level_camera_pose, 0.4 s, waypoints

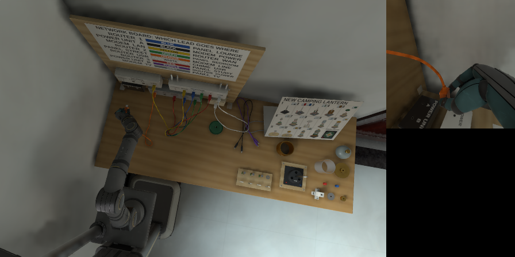R -338 1152 323, 12 72 68, -98 0 17, 3, tips 13 29 104, 13 52 105, 6 37 53. Base. Camera 1356, 1 98 19, 100 -1 0
R416788331512572568402500517003t500500500i500500500m500500500 B500500500

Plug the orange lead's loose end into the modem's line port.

R419788348512572568402500517000t502518493i503481492
